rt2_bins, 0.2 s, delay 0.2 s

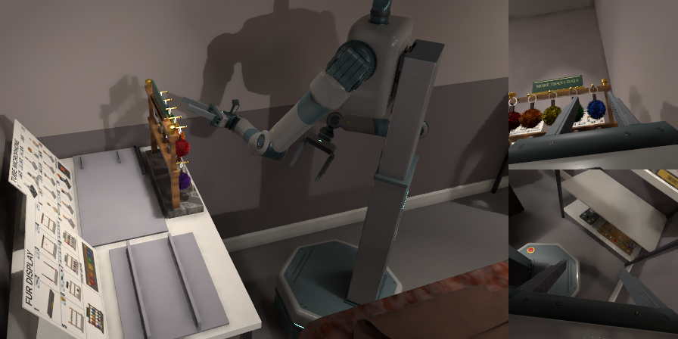R 260 -66 741, 24 55 -80, 96 -22 14, 128. L 717 152 1042, 59 64 50, 74 -67 0, 68. Base. Camera -236 1556 1828, 35 -76 -54, -90 -44 5

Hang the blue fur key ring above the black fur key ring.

1 128 128 128 128 128 128 0 128 128 128 128 128 128 120 128 128 128
